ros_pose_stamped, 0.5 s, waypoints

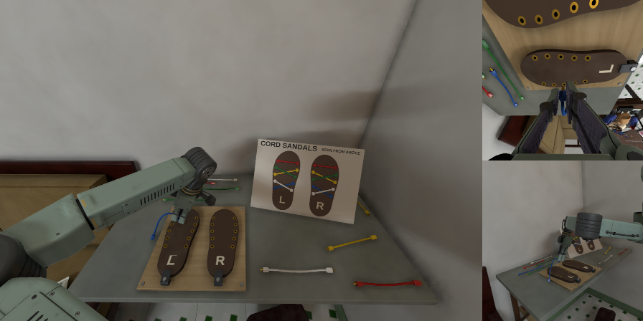R 642 243 121, 5 41 -91, -100 4 -3, 12. Base. Camera 245 6 609, 84 6 -54, 7 -100 0
pose: {position: {x: 0.6416, y: 0.2426, z: 0.1207}, orientation: {x: -0.679, y: 0.703, z: 0.132, w: 0.162}}
gripper: {position: 0.0118}
base: {forward: 0.0000, left: 0.0000, turn_left: 0.000}

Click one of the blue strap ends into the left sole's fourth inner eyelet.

pose: {position: {x: 0.6187, y: 0.2172, z: 0.0769}, orientation: {x: -0.665, y: 0.715, z: 0.146, w: 0.159}}
gripper: {position: 0.0000}
base: {forward: -0.0002, left: 0.0000, turn_left: 0.000}
